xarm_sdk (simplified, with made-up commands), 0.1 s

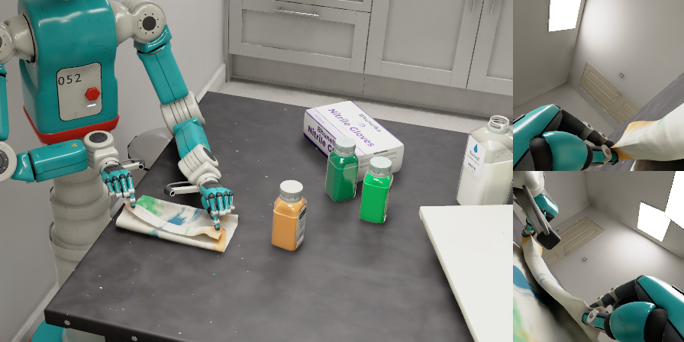R 337 3 36, 75 -4 -66, 65 -3 76, 0, tips 11 33 82, 10 43 83, 4 29 45, -7 27 40, -14 27 36. L 463 118 35, 74 -17 -65, -66 4 -75, 0, tips 8 -26 83, 11 -34 83, 4 -29 45, -7 -27 40, -14 -27 36. Camera 1472 -399 888, -72 43 -54, 49 87 3
right.set_servo_cartesian([337.3, 3.3, 35.9, 131.0, -0.1, 87.1])
right.set_gripper_position(0)
right.move_thumb(10.9, 33.2, 81.6)
right.move_index(10.0, 43.0, 82.5)
right.move_middle(4.0, 29.3, 44.7)
right.move_ring(-6.5, 26.9, 39.7)
right.move_little(-14.3, 26.5, 35.8)
left.set_servo_cartesian([463.4, 117.7, 34.7, -130.9, -5.0, -99.0])
left.set_gripper_position(0)
left.move_thumb(7.8, -26.1, 83.2)
left.move_index(11.0, -34.1, 83.0)
left.move_middle(4.2, -29.0, 44.6)
left.move_ring(-6.9, -27.4, 39.8)
left.move_little(-14.2, -26.5, 36.2)

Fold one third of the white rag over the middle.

right.set_servo_cartesian([327.5, 14.1, 29.2, 132.8, 9.8, 89.3])
right.move_thumb(10.3, 39.2, 79.3)
right.move_index(10.8, 37.9, 81.1)
right.move_middle(4.0, 29.3, 44.4)
right.move_ring(-6.6, 27.0, 39.7)
right.move_little(-14.0, 26.5, 35.7)
left.set_servo_cartesian([453.7, 128.4, 27.9, -131.7, -15.1, -96.8])
left.move_thumb(10.7, -37.4, 80.3)
left.move_index(12.2, -24.3, 79.9)
left.move_middle(4.2, -28.9, 44.4)
left.move_ring(-7.1, -27.5, 39.8)
left.move_little(-13.8, -26.6, 36.1)
